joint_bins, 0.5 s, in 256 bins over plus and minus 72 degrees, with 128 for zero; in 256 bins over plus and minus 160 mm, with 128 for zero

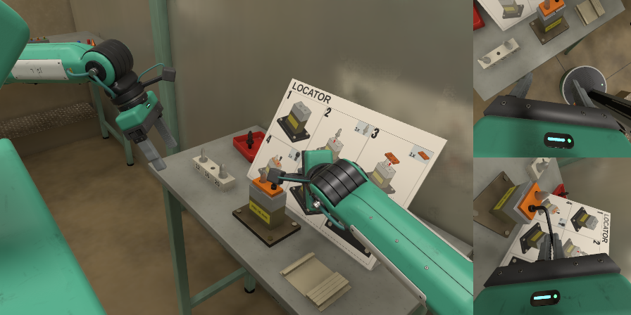R joints 81 27 -84 105 -128 38 -55, 637 99 1003, 48 73 -49, 27 41 87, 5. L joints -31 99 50 139 -76 71 12, 412 291 1052, 30 -30 -91, -70 -71 0, 80. Torso joints 580. Base. Camera 125 -300 1442, 54 66 -53, 78 -63 0

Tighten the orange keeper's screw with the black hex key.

120 125 135 141 95 160 164 0 126 127 130 128 128 128 128 185 129 128 128 128
